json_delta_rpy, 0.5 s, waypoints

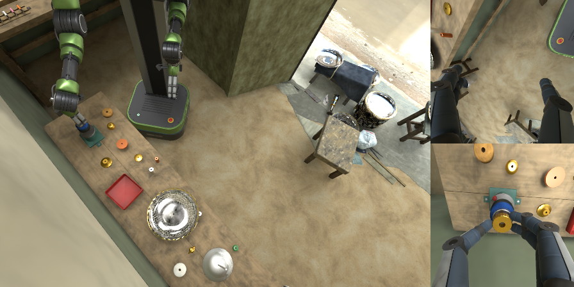R 614 -144 183, 0 0 -100, 47 88 0, 28, tips 0 -24 145, 12 20 146, -12 21 146. L 329 246 157, 43 4 -90, -90 -9 -43, 126, tips 0 75 145, 12 -74 147, -12 -74 147. Base. Camera 1081 479 1226, -41 2 -91, -14 99 9

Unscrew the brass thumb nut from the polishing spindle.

{"right": {"position": {"x": -0.3, "y": -0.1, "z": -0.2}, "rotation": {"roll": 0.3, "pitch": 0.0, "yaw": 61.5}, "grip": 0.07, "thumb": {"thumb_x": 0.0, "thumb_y": 25.6, "thumb_z": -10.4}, "index": {"index_x": 0.0, "index_y": -19.7, "index_z": -7.3}, "middle": {"middle_x": 0.0, "middle_y": -20.4, "middle_z": -7.2}}, "left": {"position": {"x": -0.6, "y": -0.3, "z": 0.3}}, "base": {"forward": -0.5, "left": 0.0, "turn_left": 0.0}}
